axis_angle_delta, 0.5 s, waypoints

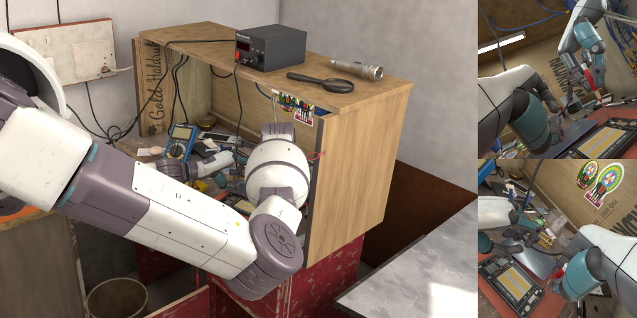R 797 -5 860, 1 7 -100, 84 54 5, 0, tips 22 43 153, 25 69 155, 9 56 79. L 791 97 827, 69 -31 -65, -65 11 -75, 0, tips 24 -45 133, 27 -72 136, 9 -54 92. Base. Camera -74 -853 1592, 58 66 -47, 76 -65 3

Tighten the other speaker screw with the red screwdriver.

right position: 0.0 0.0 0.1; rotation: 0.69 0.17 0.71 1.8; thumb: 0.3 1.4 -0.4; index: 0.2 -1.4 -0.5
left position: 0.0 0.0 0.0; thumb: 0.0 0.0 0.0; index: 0.0 0.0 0.0; middle: 0.0 0.0 0.0
base: 0.0 0.0 0.0
